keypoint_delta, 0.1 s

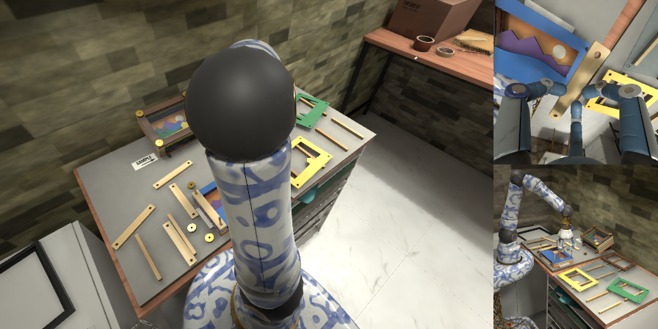R 29 539 458, -1 100 0, 81 1 59, 24, tips 0 -23 132, 15 10 131, -15 10 132. Base. Camera 663, 0 77 64, 100 0 0

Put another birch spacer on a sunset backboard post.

R503505499507500499497500497t500504497i501497501m499497500 B500500500
